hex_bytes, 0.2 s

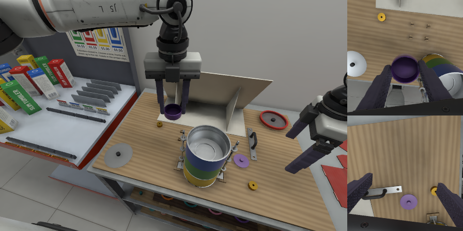R 369 390 236, 0 100 -1, -50 -1 -86, 128. L -2 297 326, 0 100 0, 100 0 0, 53. Base. Head 13 45. Camera 530, 0 71 71, 100 0 0

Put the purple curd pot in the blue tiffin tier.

80080080080080080000068B97E706800800800A2C800800800800800
